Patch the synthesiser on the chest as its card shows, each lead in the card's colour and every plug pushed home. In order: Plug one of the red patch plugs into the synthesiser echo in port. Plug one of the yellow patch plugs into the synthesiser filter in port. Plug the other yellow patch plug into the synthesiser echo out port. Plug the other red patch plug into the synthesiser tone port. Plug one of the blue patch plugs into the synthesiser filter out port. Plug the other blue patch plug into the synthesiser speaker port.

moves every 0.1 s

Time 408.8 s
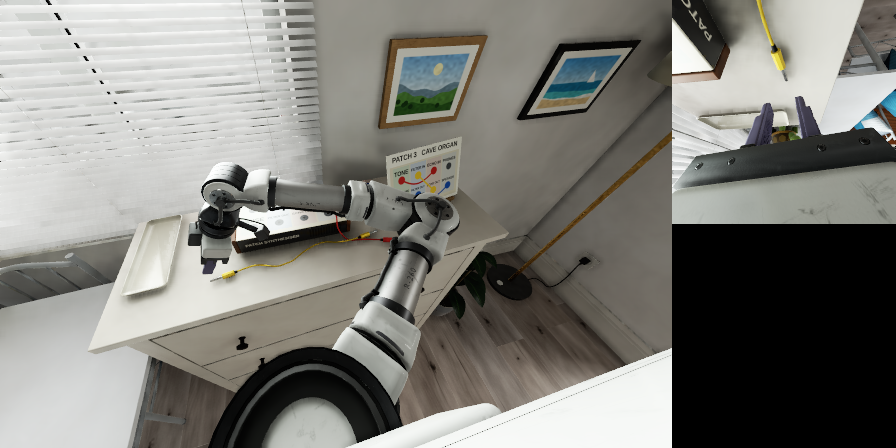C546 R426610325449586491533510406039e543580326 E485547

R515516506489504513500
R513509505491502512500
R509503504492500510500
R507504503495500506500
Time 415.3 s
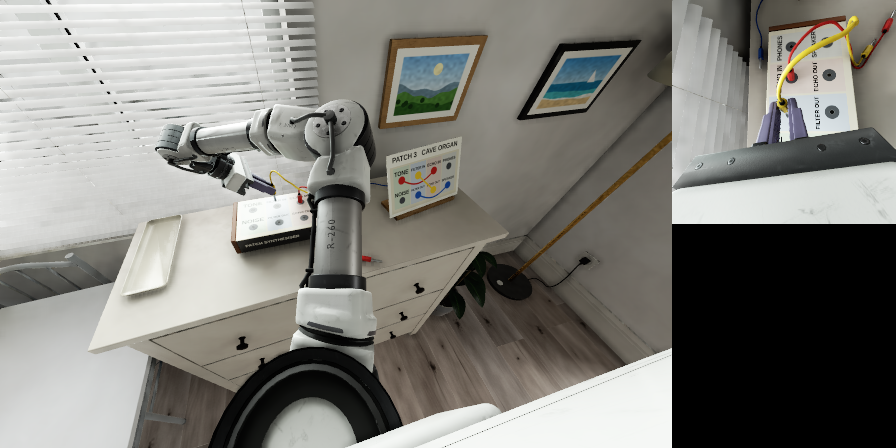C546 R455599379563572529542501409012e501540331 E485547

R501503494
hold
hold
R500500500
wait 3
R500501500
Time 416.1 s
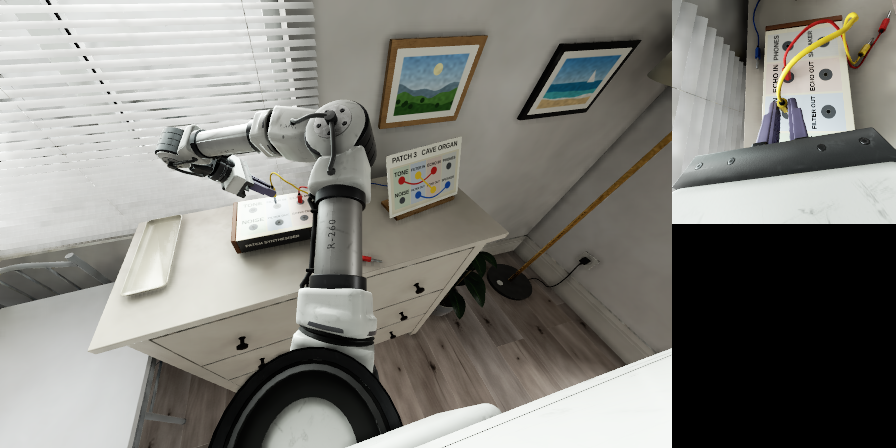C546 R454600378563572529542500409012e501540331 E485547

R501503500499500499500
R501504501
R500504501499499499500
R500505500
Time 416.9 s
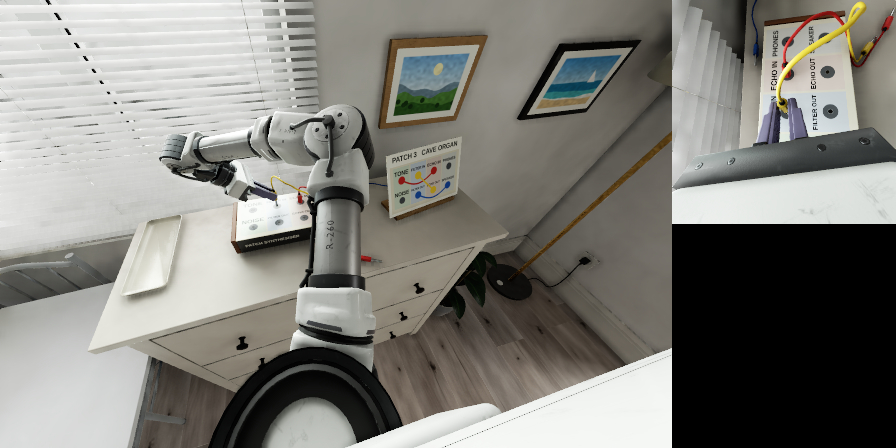C546 R455604378564571529542498409012e501542332 E485547

R500506500
R500506500
R500506500
R500507500
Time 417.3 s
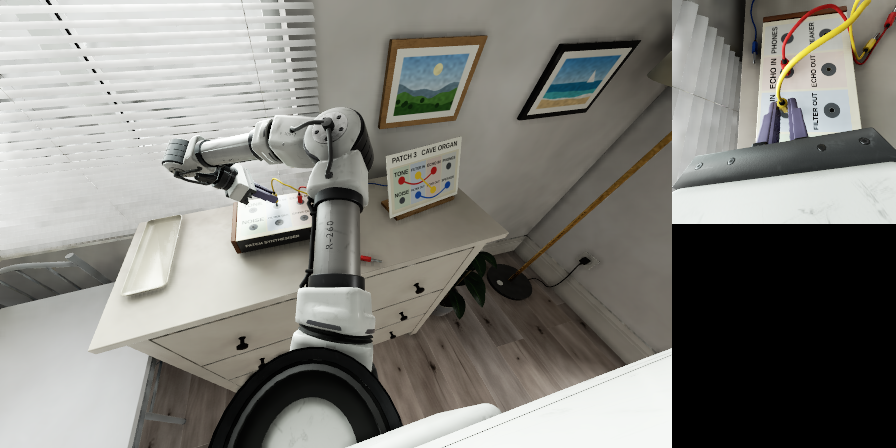C546 R455606378564571529542498409012e500543333 E485547

R500508500
R500508500
R500508500
R500510500
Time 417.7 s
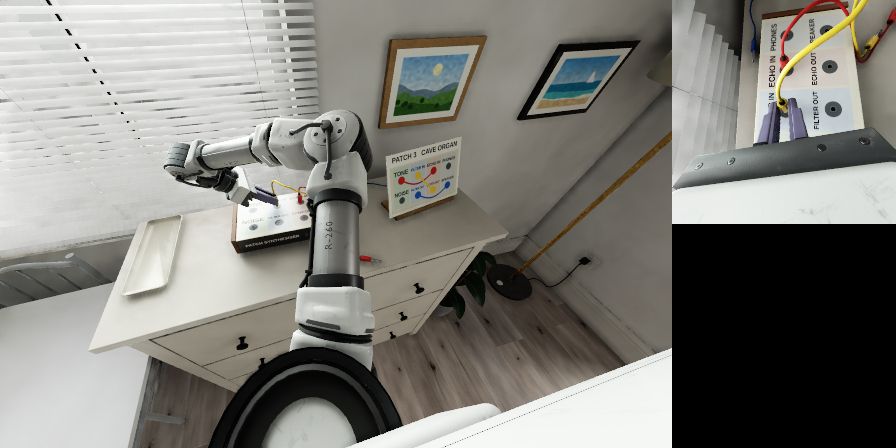C546 R455607378564571529542499409012e500544334 E485547

R500512500
R500512500
R500512500
R500512500499500500500
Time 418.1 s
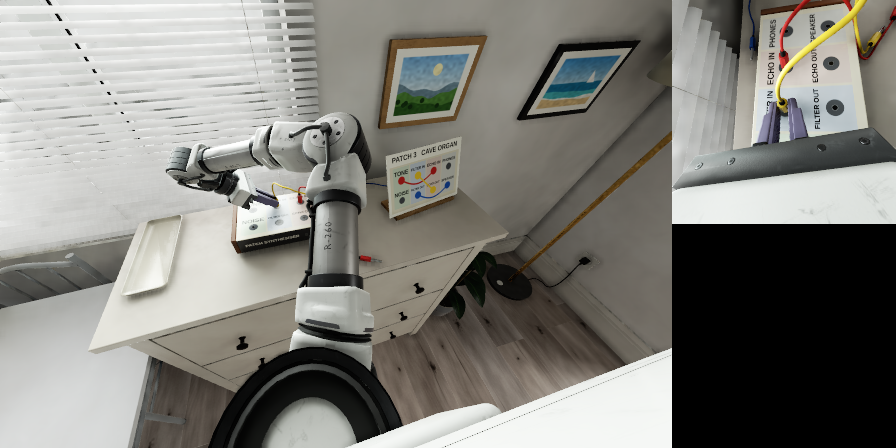C546 R454610378565571529542499409012e500545334 E485547

R500512500
R501513500
R501516500
R501518500498500501500
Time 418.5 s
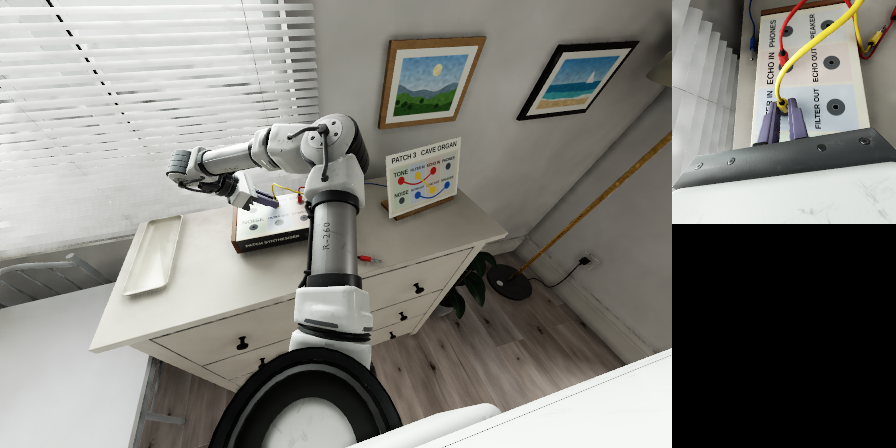C546 R454610379566569530542500409012e499546335 E485547

R501521500498500501500
R501522500
R501523500497500501500
R499502502500500500500
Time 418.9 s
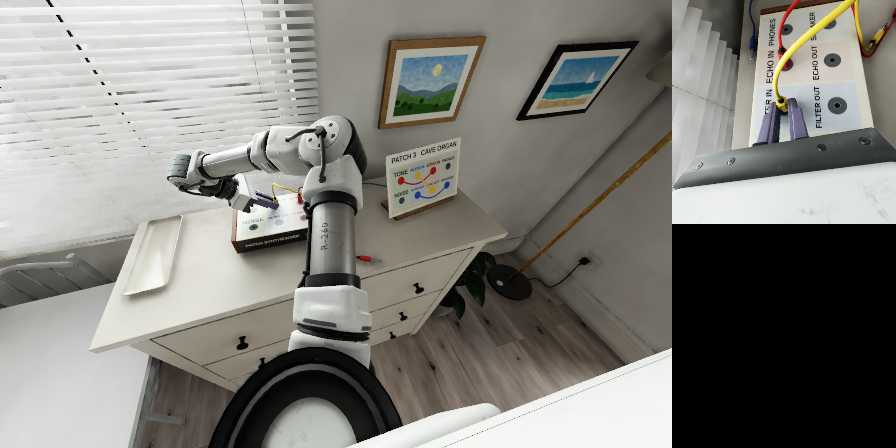C546 R454612379567568531542500409013e497547335 E485547

hold
hold
hold
hold
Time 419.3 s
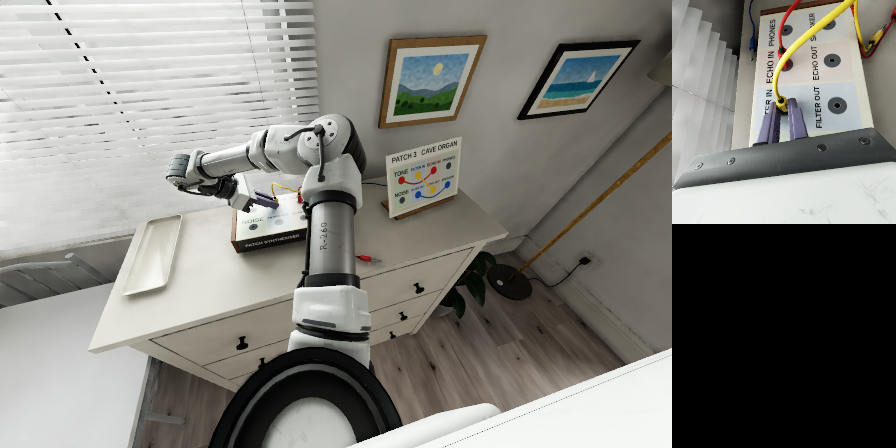C546 R454611378567568530542500409012e498546334 E485547

R500501502
R499499502
hold
hold
R500500500500500500500
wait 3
R500500500500500500515
hold
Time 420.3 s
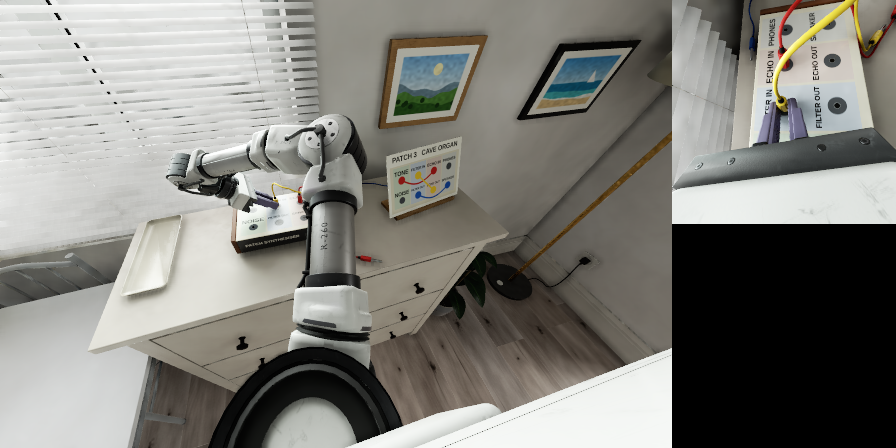C546 R455611378567568530541499409012e498546334 E485547

hold
hold
hold
hold
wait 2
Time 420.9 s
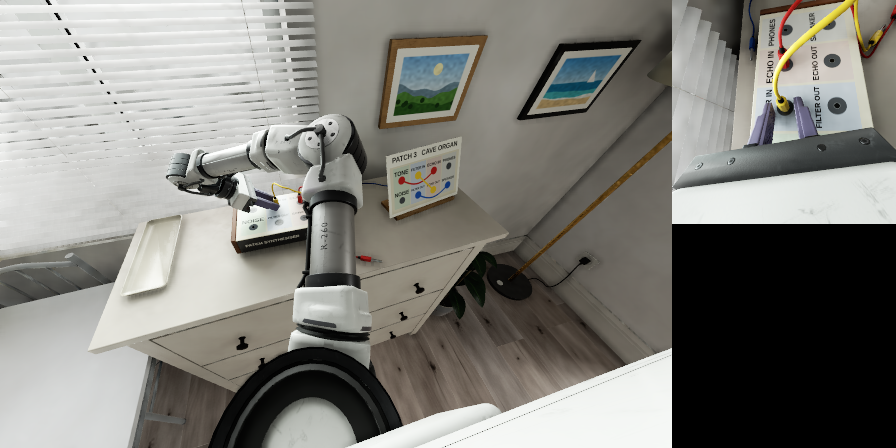C546 R455611378567568530541499409027e498546334 E485547

R492491498501501501500
R485482495501503502500
R483481493502508505500
R486486493503515508500
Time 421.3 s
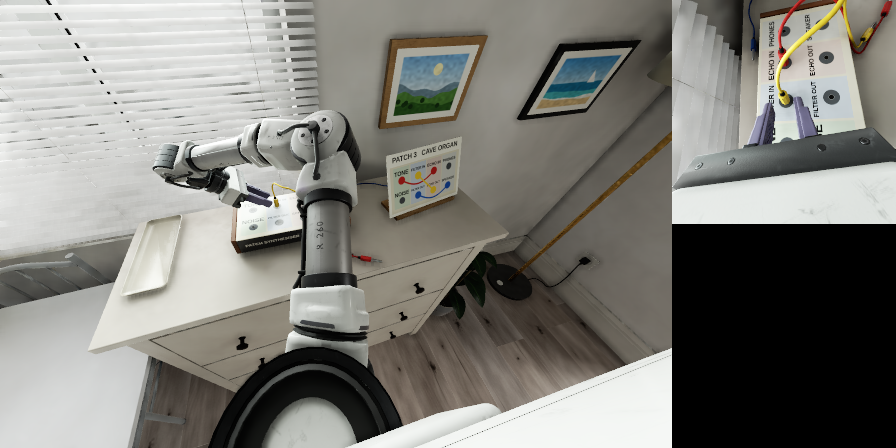C546 R450606377566570528537502407027e495544334 E485547

R490492495505520511500
R493497496505522512500
R495500496505522513500
R495501496506522514519
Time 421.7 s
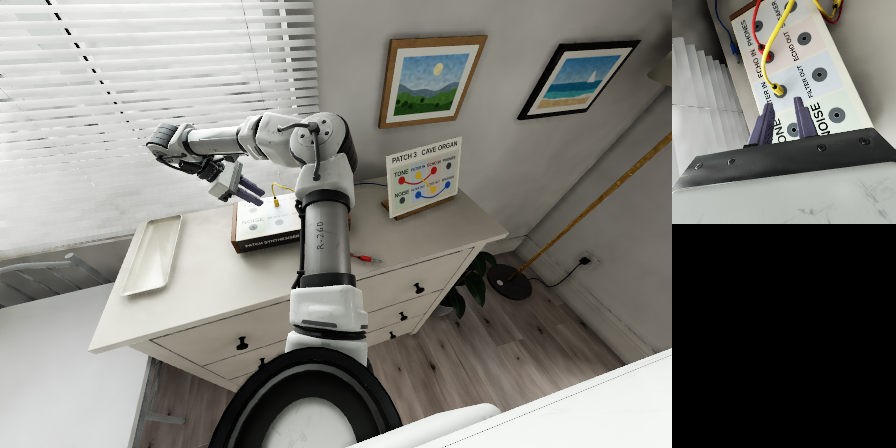C546 R446604375559579514506513401027e495545334 E485547

R496501497506522514500
R496501497507522514500
R497501496507522514500
R497501496508522515500
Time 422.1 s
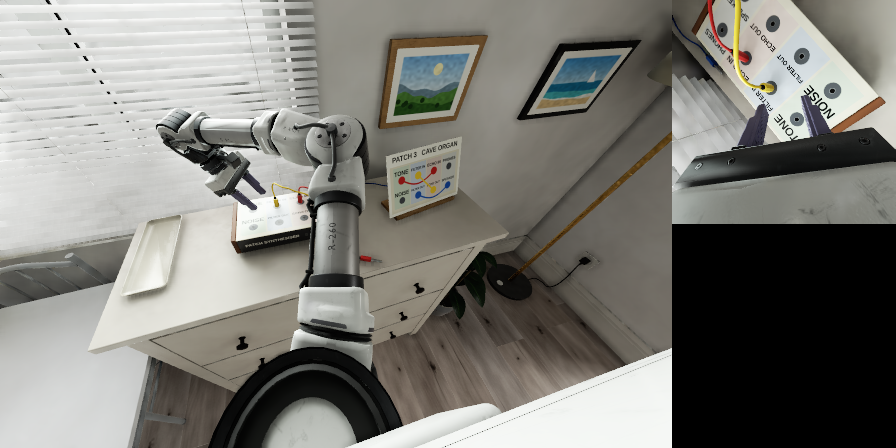C546 R445604373545589505471520406046e501546334 E485547

R497502495508521515500
R498502495508521514500
R499502494509521514500
R500502494510521514500
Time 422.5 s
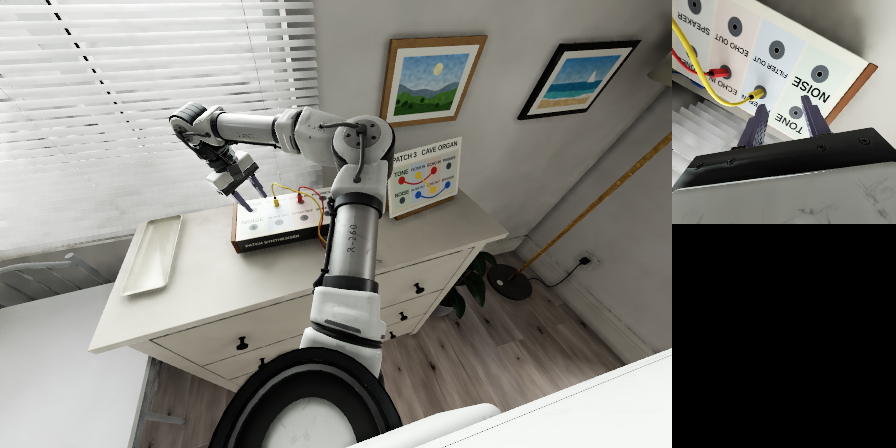C546 R444605371527596506440521423046e511546332 E485547

R501501493510521514500
R502501493510521514500e529501492
R504501492510521513500e530511494
R505500491510522512500e530513494
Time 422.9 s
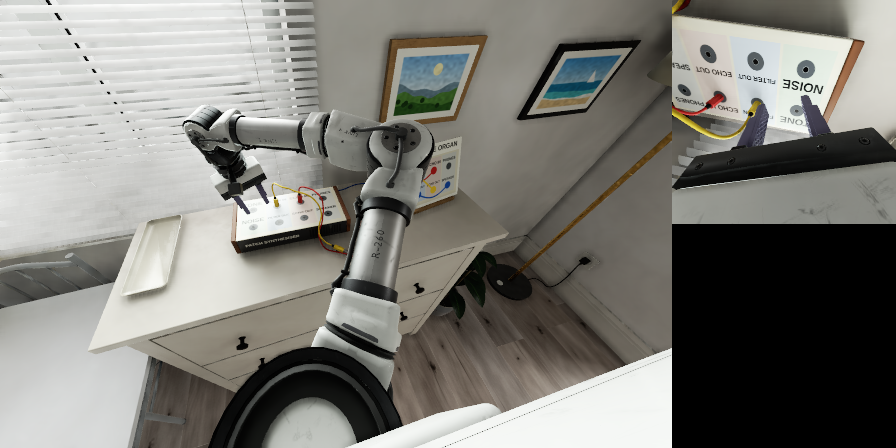C546 R445605368510598515416516448046e524547329 E485547

R506499490510522512500e527506491
R507499490511522511500e525498488
R510499489511523510500e523500488
R512498488510523509500e522509492
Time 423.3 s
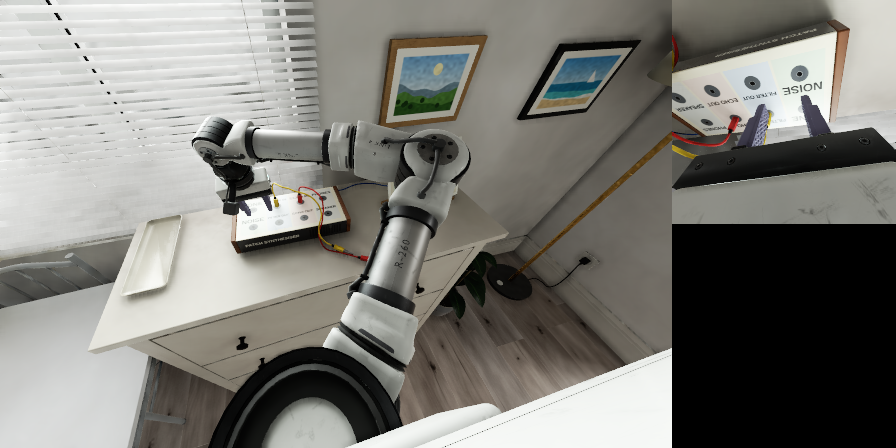C546 R448604364501596528402507480046e535548325 E485547

R513498488510524508500e519509493
R514498488510524507500
R517498488510525506500
R519498488509525506500
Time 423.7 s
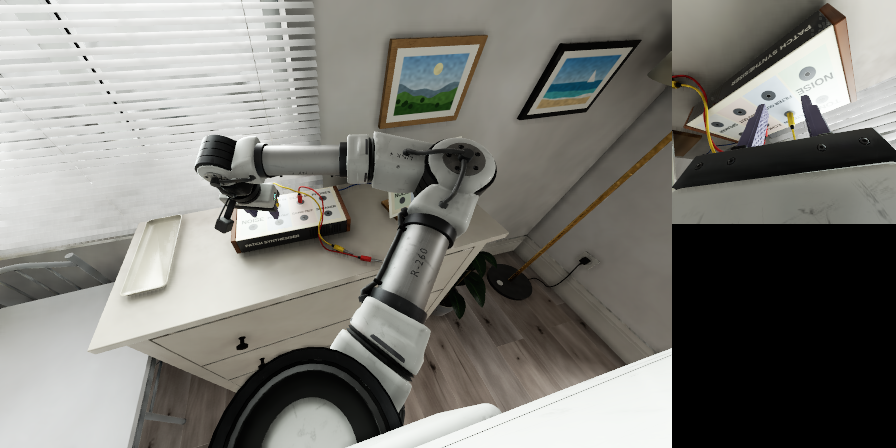C546 R454603359503591542401497515046e541548321 E485547

R521499489509525504500
R522499490508526503500
R523500491507526502500
R525501492506526501500
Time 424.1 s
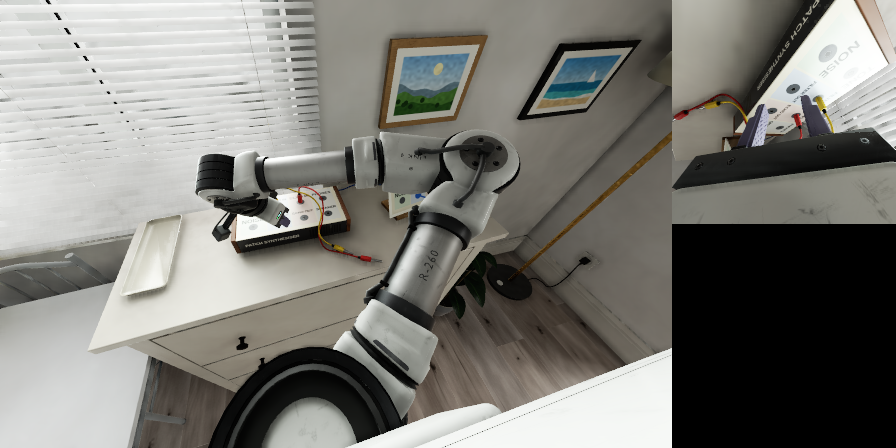C546 R463603354515586549414487549046e544544317 E485547

R528502493505527499500
R530503494504527498500
R531504495502527498500
R532505496500527499500
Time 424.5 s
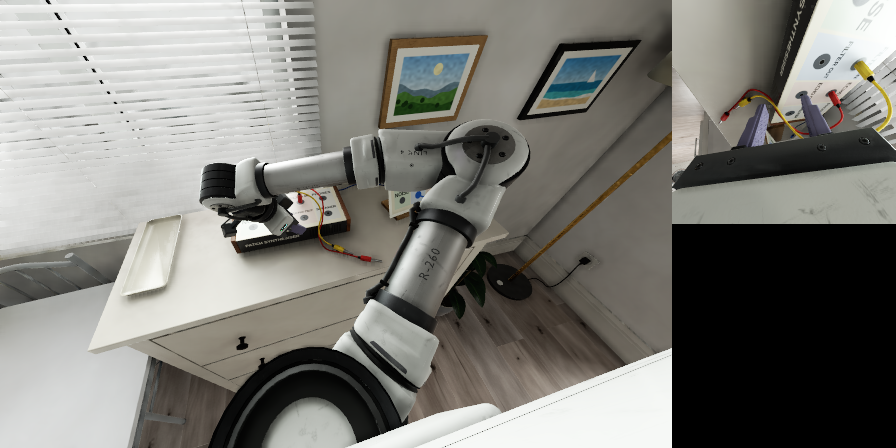C546 R475604352535583544438485577046e543540316 E485547

R532506498498527499500
R531508499496527500500
R530509499494527501500
R529510498493526501500
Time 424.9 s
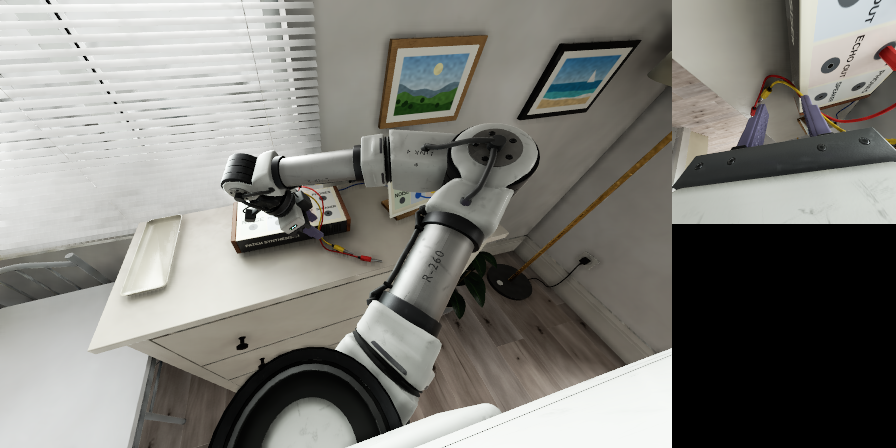C546 R488607351548585523473489596046e546541314 E485547

R527512497493524501500e509503495
R523514497493521501500
R516514495494516501500
R509514493496511500500
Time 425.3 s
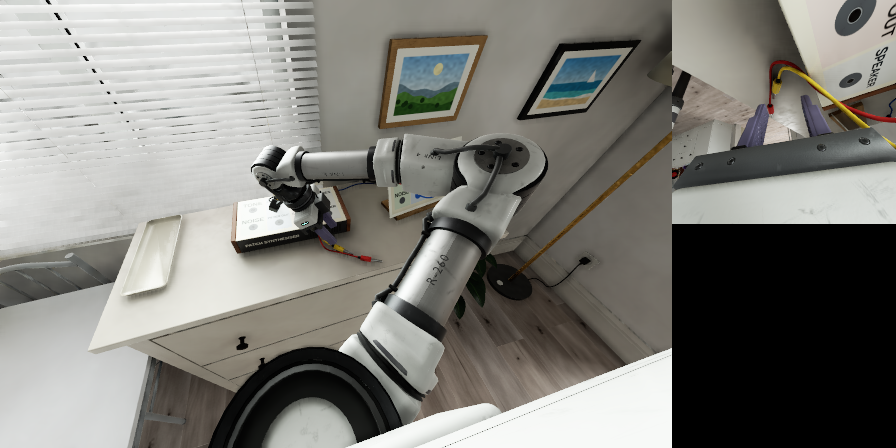C546 R498613349550587499503499600046e549544313 E485547

R504509495498505500500
hold
hold
R499500500
